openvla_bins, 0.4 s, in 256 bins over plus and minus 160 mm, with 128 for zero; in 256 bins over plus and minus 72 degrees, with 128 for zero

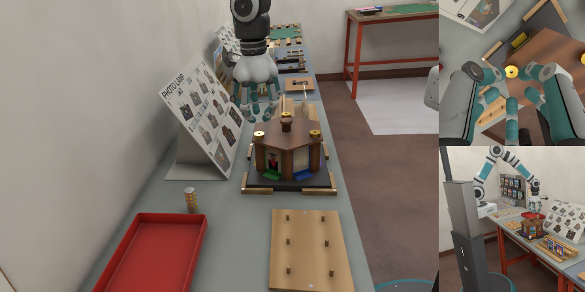R 96 -82 773, 12 87 48, 95 4 -30, 38, tips 0 -27 147, 26 -8 146, 16 22 146, -16 22 146, -26 -8 146. Base. Camera 502, -12 -87 -48

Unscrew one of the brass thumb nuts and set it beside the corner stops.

130 137 132 128 128 128 61 128 128 128 128 128 128 128 128 128 128 128 128 128 128 128 128 128 128
